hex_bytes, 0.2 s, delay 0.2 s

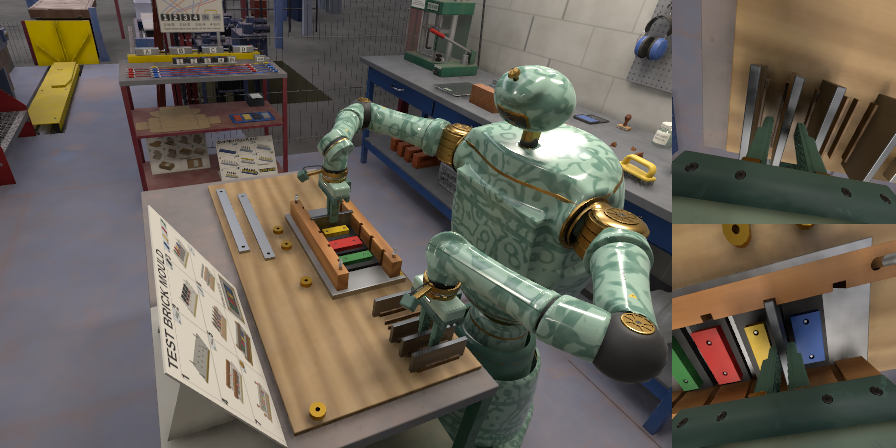R 22 630 1013, 0 100 0, -39 0 92, 10. L 225 653 609, 0 100 -1, -40 1 92, 28. Base. Camera 1564, 3 54 84, 100 -5 0

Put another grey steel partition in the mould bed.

800800800800800800EFA800800800800800800BF0800800800
